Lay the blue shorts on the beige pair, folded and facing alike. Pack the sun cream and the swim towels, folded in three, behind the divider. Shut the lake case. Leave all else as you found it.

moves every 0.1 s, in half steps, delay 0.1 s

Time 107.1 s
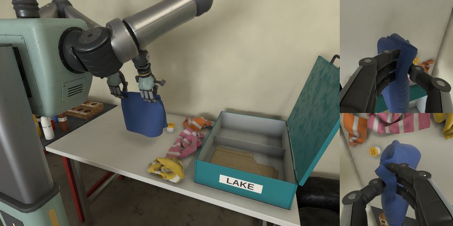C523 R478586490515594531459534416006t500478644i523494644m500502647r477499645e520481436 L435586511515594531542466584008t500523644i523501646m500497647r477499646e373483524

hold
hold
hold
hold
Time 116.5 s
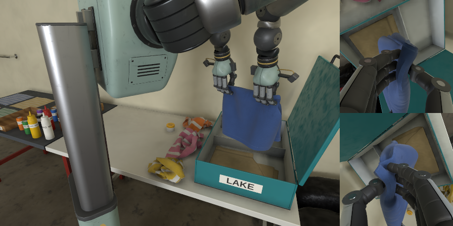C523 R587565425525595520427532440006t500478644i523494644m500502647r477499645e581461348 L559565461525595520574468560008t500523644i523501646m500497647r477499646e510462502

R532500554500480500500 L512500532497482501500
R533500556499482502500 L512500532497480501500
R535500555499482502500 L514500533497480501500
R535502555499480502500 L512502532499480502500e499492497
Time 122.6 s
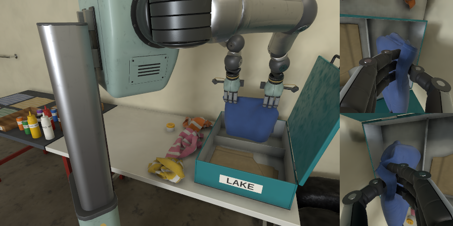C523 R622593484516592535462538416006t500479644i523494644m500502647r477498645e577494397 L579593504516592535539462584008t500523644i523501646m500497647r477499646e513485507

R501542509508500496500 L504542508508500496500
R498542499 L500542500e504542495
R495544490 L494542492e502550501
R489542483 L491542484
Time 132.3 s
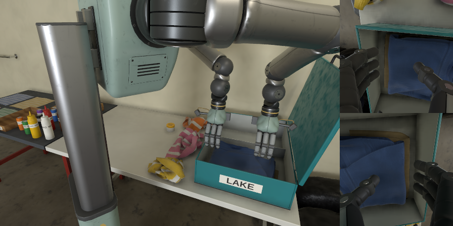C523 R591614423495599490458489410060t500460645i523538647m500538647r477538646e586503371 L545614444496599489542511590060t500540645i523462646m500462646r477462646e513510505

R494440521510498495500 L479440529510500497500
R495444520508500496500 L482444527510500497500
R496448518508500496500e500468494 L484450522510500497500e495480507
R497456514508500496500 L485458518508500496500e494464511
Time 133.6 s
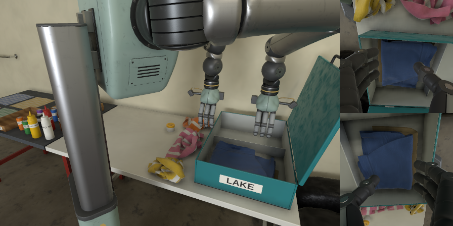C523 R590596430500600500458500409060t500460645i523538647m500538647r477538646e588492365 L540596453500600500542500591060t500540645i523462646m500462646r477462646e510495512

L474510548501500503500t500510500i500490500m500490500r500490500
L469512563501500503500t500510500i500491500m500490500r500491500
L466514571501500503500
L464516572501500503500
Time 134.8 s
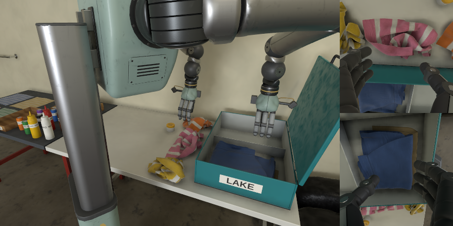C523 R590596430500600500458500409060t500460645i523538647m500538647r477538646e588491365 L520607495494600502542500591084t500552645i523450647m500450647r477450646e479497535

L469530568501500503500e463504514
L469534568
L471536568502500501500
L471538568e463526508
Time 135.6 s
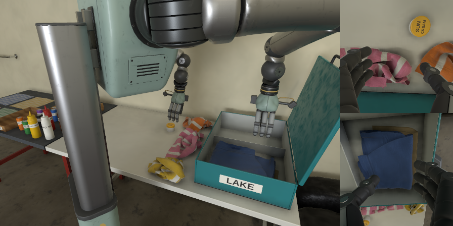C523 R590596430500600500458500409060t500460645i523538647m500538647r477538646e588491365 L508624526491599504542500591084t500552645i523450647m500450647r477450646e461505541

L477542560502500501500e490524499
L475538557e484530498
L478532549
L484526539
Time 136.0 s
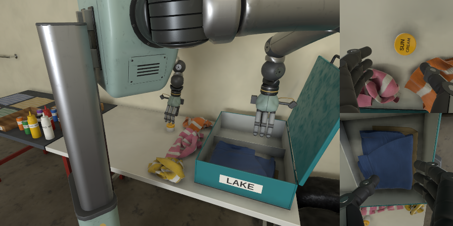C523 R590596430500600500458500409060t500460645i523538647m500538647r477538646e588491365 L502633540489599504542501591084t500552645i523450647m500450647r477450646e457510541

L491516524502500501500
L495506507
hold
L499496497
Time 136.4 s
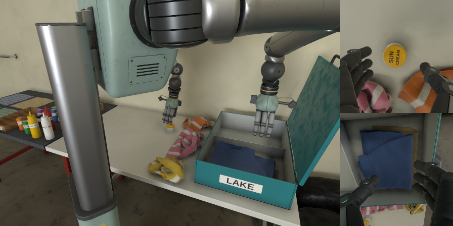C523 R590596430500600500458500409060t500460645i523538647m500538647r477538646e588491365 L500638546489599505542500591084t500552645i523450647m500450647r477450646e457512540

hold
hold
hold
L501498496
hold
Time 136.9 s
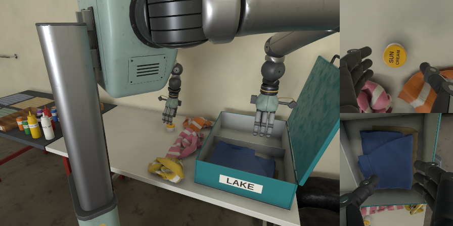C523 R590596430500600500458500409060t500460645i523538647m500538647r477538646e588491365 L500638546489599505542500591084t500552645i523450647m500450647r477450646e457512540

hold
hold
L499508497
L497522497
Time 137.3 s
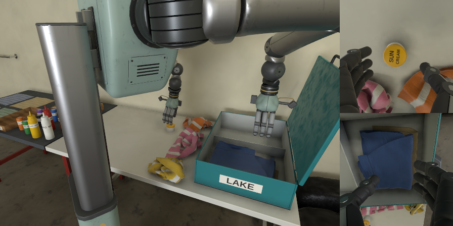C523 R590596430500600500458500409060t500460645i523538647m500538647r477538646e588491365 L500638546489599505542500591084t500552645i523450647m500450647r477450646e457512540

L495532496
L495538496
L497538497
L497534497
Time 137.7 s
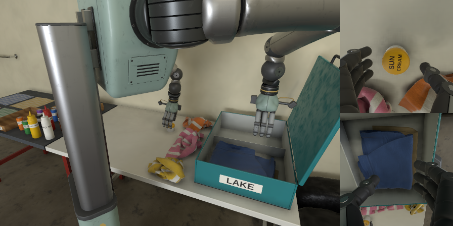C523 R590596430500600500458500409060t500460645i523538647m500538647r477538646e588491365 L500646546489599505542500591084t500552645i523450647m500450647r477450646e459516539

L495528496
L497520497
L499510497
L499502497
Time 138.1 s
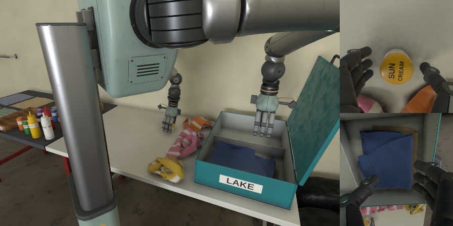C523 R590596430500600500458500409060t500460645i523538647m500538647r477538646e588491365 L499652546489599505542500591084t500552645i523450647m500450647r477450646e461521537

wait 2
Lt500498500i500502500m500502500r500502500
Lt500494500i500505500m500505500r500506500
Lt500491500i500509500m500509500r500509500
Lt500489500i500511500m500511500r500511500
Li500511500m500512500r500511500
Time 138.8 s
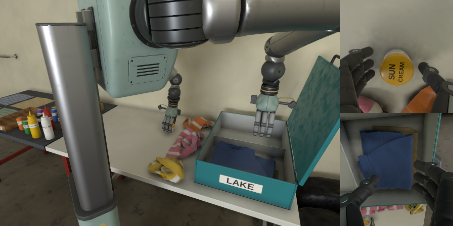C523 R590596430500600500458500409060t500460645i523538647m500538647r477538646e588491365 L499652546489599505542500591076t500547645i523454647m500454647r477455646e462521537

Lt500494500i500511500m500512500r500512500
Lt500494500i500512500m500512500r500512500
Lt500492500i500505500m500505500r500505500
Lt500490500i500505500m500505500r500505500
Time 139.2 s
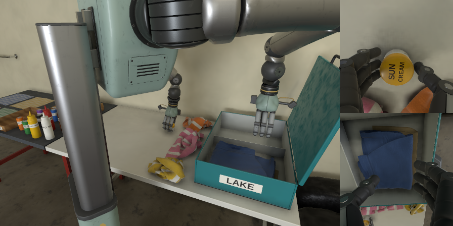C523 R590596430500600500458500409060t500460645i523538647m500538647r477538646e588491365 L499652546489599505542500591054t500539645i523467647m500468647r477468647e462521537

Lt500495499
Lt500488497i500507498m500509498r500507498
Lt500481494i500510497m500514496r500510497
Lt500480494i500509497m500515496
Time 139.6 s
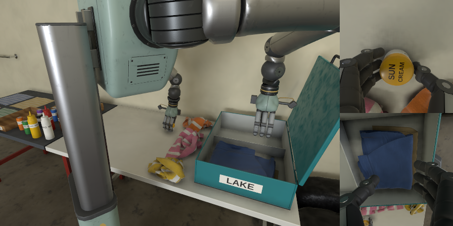C523 R590596430500600500458500409060t500460645i523538647m500538647r477538646e588491365 L499652546489599505542500591048t500534645i523473646m500469647r477473646e462521537

Lt500480494i500509498m500520495r500510498
Lt500481495i500506499
Lt500482496i500505500r500509499
Lt500483496i500504500m500519496r500508499
L501494498t500484496i500503499m500518496r500507498
R495498496 L503476497t500485497i500502500m500517497r500506499
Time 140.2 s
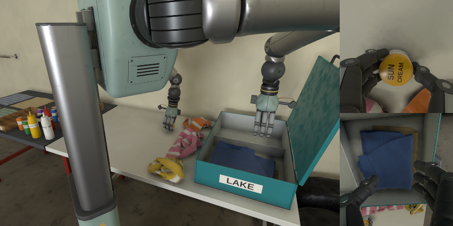C523 R590596430500600500458500409060t500460645i523538647m500538647r477538646e588491365 L499652546489599505542500591046t500532644i523479645m500469647r477477646e462521537

R489498494 L506456494t500486497m500516496
R486498493 L509436493i500501500r500505499
R484498490 L510422489t500487498m500515497
R483498489 L516418485t500488498r500504499e494454511
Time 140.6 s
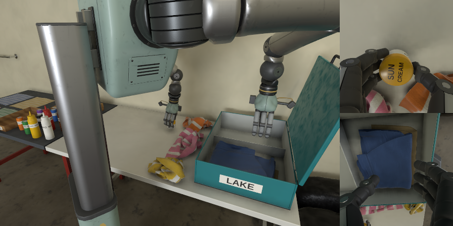C523 R588596430500600499458500409060t500460645i523538647m500538647r477538646e588491364 L501644545489599505542500591046t500533644i523479646m500469647r477477646e459516539

R483500489 L525422479m500514497
R476500489 L538428471t500489498i500500499
R472500488 L547440464r500503499
R467498484 L558454457
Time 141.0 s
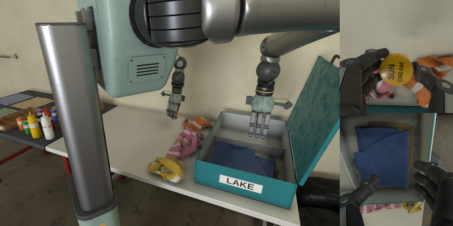C523 R584596428500600499458500409060t500460645i523538647m500538647r477538646e588491363 L506627541489599505542500591046t500533645i523479645m500469647r477477646e458507541

R466498483 L562468452
R466498483 L565478449r500504499
R467500484 L568486448t500488498
R467500486e501496498 L568490448e574502471
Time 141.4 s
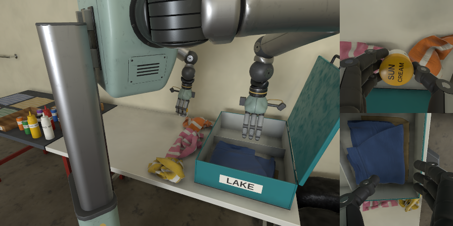C523 R576596425500600499458500409060t500460645i523538647m500538647r477538646e588492361 L520619531489599505542500591046t500533645i523478645m500469647r477476646e469506538

R467498486 L568490448e575502468
R469498487 L567490450e565504466
R467498486 L565490449e567506462
R467498486 L568488448
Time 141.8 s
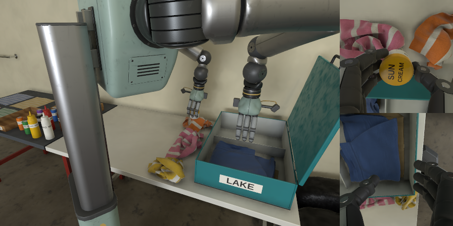C523 R570596423500600499458500409060t500460645i523538647m500538647r477538646e588491361 L535618521489599505542500591046t500533645i523478645m500469647r477476646e484506532

R467498486 L567488450
R469498487 L562490450
R472500488 L557492454
R476500491 L547492464
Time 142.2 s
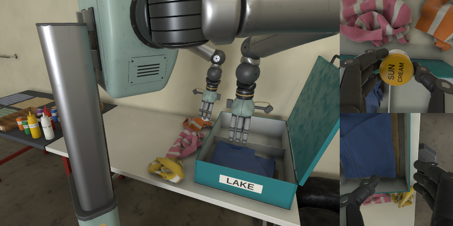C523 R563596420500600499458499409060t500460645i523538647m500538647r477538646e588492360 L550616510489599505542500591046t500533645i523478645m500469647r477476646e497507523

R481498493 L533494474
R487498495 L517496483
R494498498503500499500
L497498501
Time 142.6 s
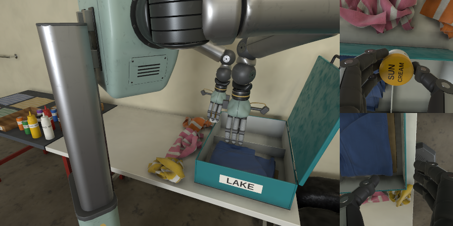C523 R559596418500600499458499409060t500460645i523538647m500538647r477538646e588493361 L558615504489599505542500591046t500533645i523478645m500469647r477476646e505508516

R496498499500500500500
hold
R498500499 B507500500
B518500500
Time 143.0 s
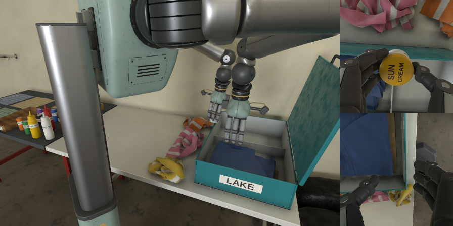C523 R559596418500600500458500409060t500460645i523538647m500538647r477538646e588493360 L558615504489599505542500591046t500533645i523478645m500469647r477476646e505508516

B529500500
B535500500
B536500500
B530500500
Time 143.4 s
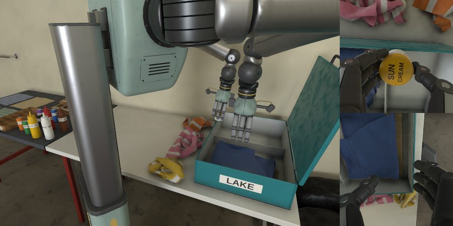C523 R569596424500600500458500409060t500460645i523538647m500538647r477538646e598493366 L568615509489599505542500591046t500533645i523478645m500469647r477476646e515508521

B520500500
R486492493
hold
hold
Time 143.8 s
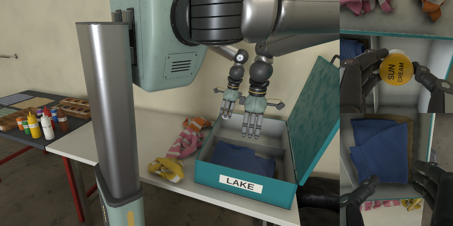C523 R578596429500600500458500409060t500460645i523538647m500538647r477538646e606493370 L577616515488599505542500591046t500533645i523478645m500469647r477476646e522508527

hold
L506504502
hold
hold
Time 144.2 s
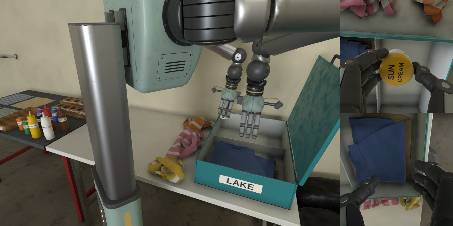C523 R576596428500600500458500409060t500460645i523538647m500538647r477538646e605493370 L575615514489599505542500591046t500533645i523478645m500469647r477476646e522508526

Lt500489498i500500501
hold
hold
L498510499i500502500r500503499
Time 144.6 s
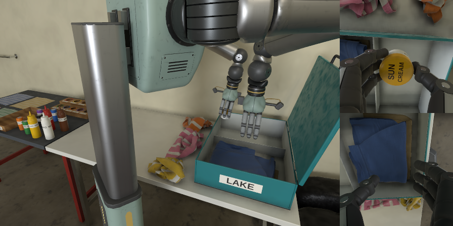C523 R576596428500600500458500409060t500460645i523538647m500538647r477538646e606493370 L576615514489599505542500591046t500533645i523478646m500469647r477476646e522508526

L498526499t500490498
L496538499
L496542501i500500499
L494548498
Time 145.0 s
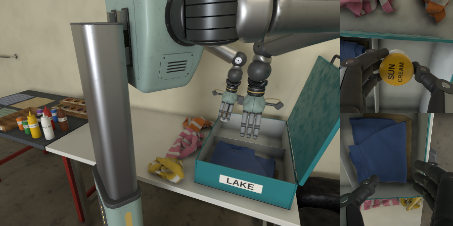C523 R576596428500600500458500409060t500460645i523538647m500538647r477538646e605493370 L576620514489599505542500591046t500533645i523478646m500469647r477476646e522511525

L496546499
L494546500
L496550499
L498550499
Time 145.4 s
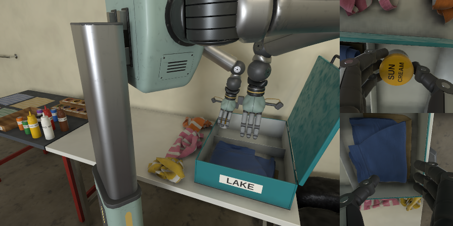C523 R576596428500600500458500409060t500460645i523538647m500538647r477538646e605493370 L575631514489599505542500591046t500533645i523478645m500469647r477476646e523518521

L496548499t500489498i500501500m500514496r500504499
L497544497
L498538499
L498532499
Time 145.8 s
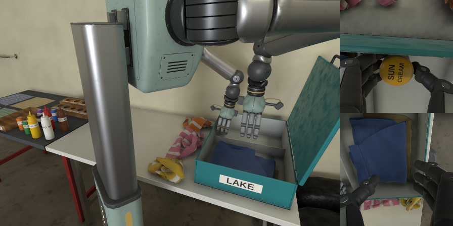C523 R576596428500600500458500409060t500460645i523538647m500538647r477538646e605493370 L575642514489599505542500591046t500533645i523478645m500469647r477476646e525525516

L496524499
L498512499
hold
L496498499
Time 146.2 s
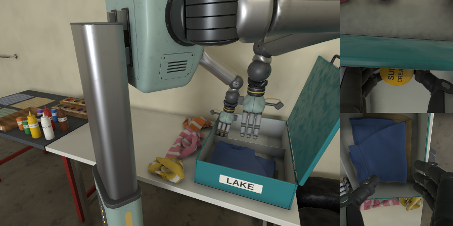C523 R576596428500600500458500409060t500460645i523538647m500538647r477538646e605493370 L575648514489599505542500591046t500533645i523479645m500470647r477476646e526529512

hold
hold
L498500499
L498504499
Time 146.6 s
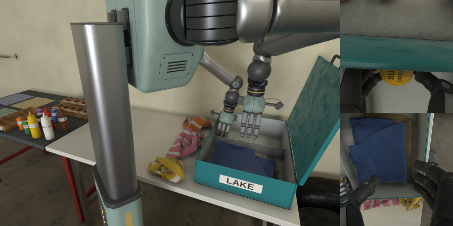C523 R576596428500600500458500409060t500460645i523538647m500538647r477538646e605493370 L575648514489599505542500591046t500533645i523479645m500470647r477476646e525530512

L496506499
L496508499
L496506499
L496504499
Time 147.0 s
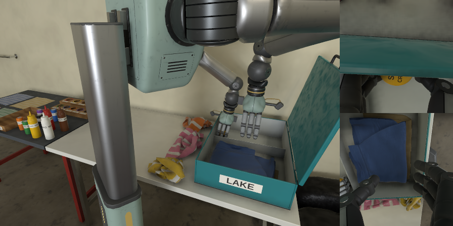C523 R576596428500600500458500409060t500460645i523538647m500538647r477538646e605493370 L575650514489599505542500591046t500533645i523479645m500470647r477476646e526531511

hold
hold
L498502499t500491498i500501500m500510498r500502499
Lt500497500i500501500m500503500r500501500
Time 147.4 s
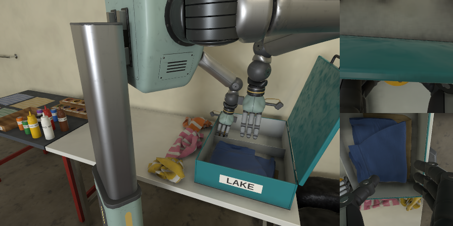C523 R576596428500600500458500409060t500460645i523538647m500538647r477538646e605493370 L575650514489599505542500591046t500534645i523479645m500470646r477477646e526531510

Lt500501500i500499500m500499500r500499500
hold
Lt500501500i500498500m500499500r500499500
Li500498500m500499500r500499500
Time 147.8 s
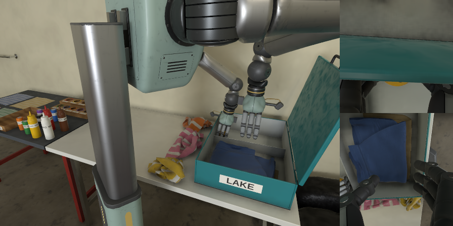C523 R576596428500600500458500409060t500460645i523538647m500538647r477538646e605493370 L575651514489599505542500591050t500536645i523478645m500468647r477476646e526531510

Lt500503500i500496500m500497500r500497500
Lt500507500i500490501m500493500r500491501
Lt500510499i500484501m500491500r500485501
Lt500507500i500486501m500493500
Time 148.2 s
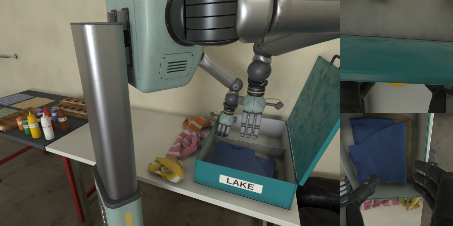C523 R576596428500600500458500409060t500460645i523538647m500538647r477538646e605493370 L575651514489599505542500591057t500539645i523472646m500464647r477470646e526532510

Lt500503500i500490501
Lt500499500m500499500r500496500
hold
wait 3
L496498501
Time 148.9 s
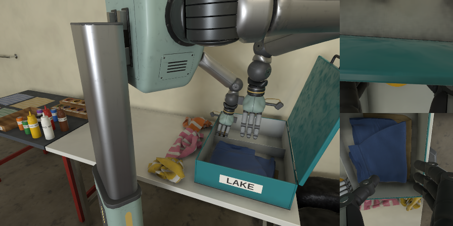C523 R576596428500600500458500409060t500460645i523538647m500538647r477538646e605493370 L575651514489599505542500591066t500543645i523460647m500459647r477460647e526532510

hold
L496498501
hold
hold
L496478499
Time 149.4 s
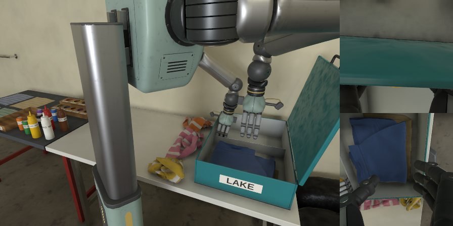C523 R576596428500600500458500409060t500460645i523538647m500538647r477538646e605493370 L575651514489599505542500591066t500543645i523460647m500459647r477459647e526532510

L496456499
L496438499
L496430499
L496426501
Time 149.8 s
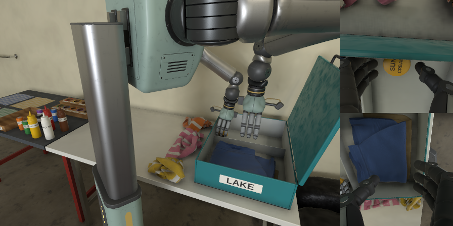C523 R576596428500600500458500409060t500460645i523538647m500538647r477538646e605493370 L574641514489599505542500591066t500543645i523460647m500459647r477459647e524526516

L496424501e497450527
L492424497
L487424495498500499500
L477426494498500495500
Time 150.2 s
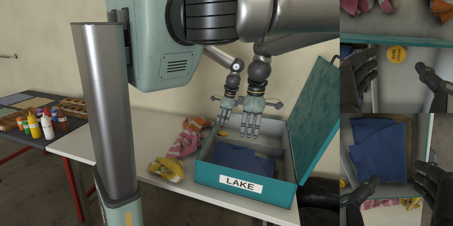C523 R576596428500600500458500409060t500460645i523538647m500538647r477538646e605493370 L574625514489599505542500591066t500543645i523460647m500459647r477459647e522515524

L470428494494500492500
L467434492493500489500
L465442492495500490500
L471454492496500492500
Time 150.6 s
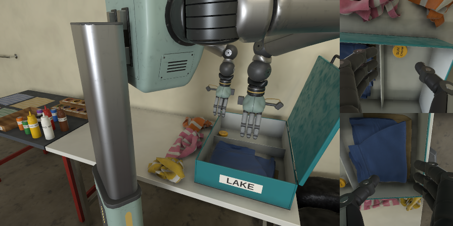C523 R576596428500600500458500409060t500460645i523538647m500538647r477538646e605493370 L568610512497600502542500591066t500543645i523460647m500459647r477459647e511506535

L479464493496500494500
L487480493
L494494498
hold
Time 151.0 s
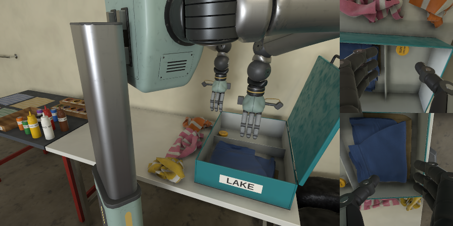C523 R576596428500600500458500409060t500460645i523538647m500538647r477538646e605493370 L564603511501600500542500591066t500543645i523460647m500459647r477459647e504503541

hold
hold
hold
B499501503
B495504512
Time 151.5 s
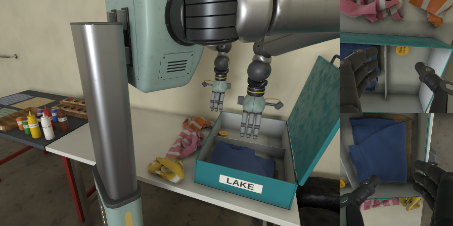C523 R576596428500600500458500409060t500460645i523538647m500538647r477538646e605493370 L564604511500600500542500591066t500543645i523460647m500459647r477459647e504503541

B489507525
B483511538
B477514549
B473517558
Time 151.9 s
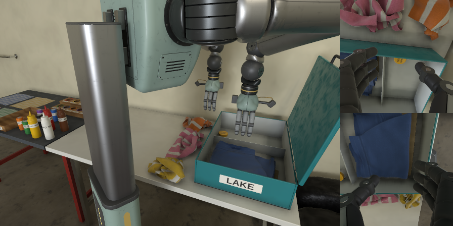C523 R570596435500600500464500407060t500460645i523538647m500538647r477538646e602493380 L552604517500600500536500593066t500543645i523460647m500459647r477459647e489503543

B469519566
B467520572
B466520573
B465521575
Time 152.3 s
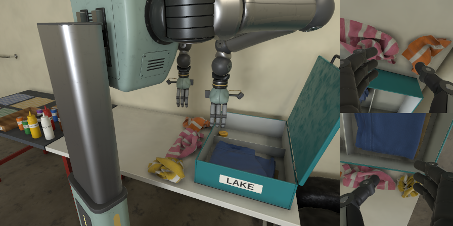C523 R546596454500600500483500401060t500460645i523538647m500538647r477538646e590493405 L512604531500600500517500599066t500543645i523460647m500459647r477459647e447503543

B468519571
B469518569
B472517561
B477515549
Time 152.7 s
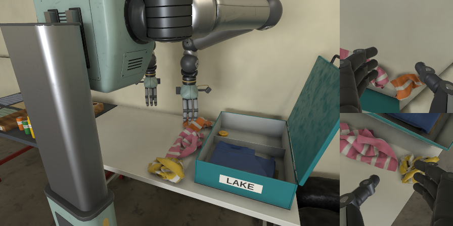C523 R517596468500600500506500400060t500460645i523538647m500538647r477538646e570493430 L467604536500600500495500600066t500543645i523460647m500459647r477459647e400503533

B483511538
B488507527
B494504514
hold
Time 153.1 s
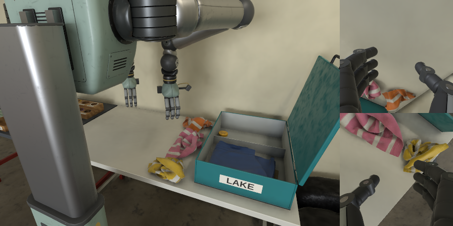C523 R499596473501600500518500402060t500460645i523538647m500538647r477538646e557493442 L441603534501600500482500598066t500543645i523460647m500459647r477459647e376503523

hold
hold
hold
hold
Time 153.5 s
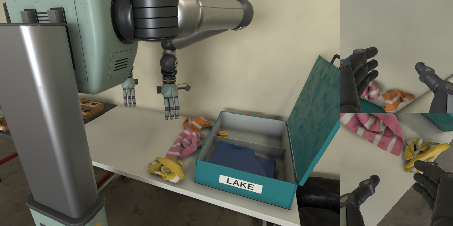C523 R499596473500600500518500402060t500460645i523538647m500538647r477538646e556493443 L440604534500600500482500598066t500543645i523460647m500459647r477459647e374503523

R508506504500492500500t500502500i500498500m500498500r500498500 L503504483500504500500t500498500i500502500m500502500r500502500
R520516515500484500500t500505500i500494500m500495500r500494500 L512512468500508500500t500494500i500506500m500506500r500506500
R531524524500478500500i500495500r500495500 L518520456500512500500t500491500i500509500m500509500r500509500
R538528530500474500500t500505500i500495500m500495500r500495500 L521522449500514500500t500489500i500511500m500511500r500511500
